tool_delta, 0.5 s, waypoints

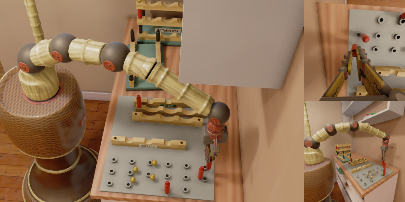R 230 1350 871, 1 100 0, -100 1 -1, 10. Base. Camera 1484, 0 76 65, 100 1 0

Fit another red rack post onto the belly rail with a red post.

R415499465500500500490
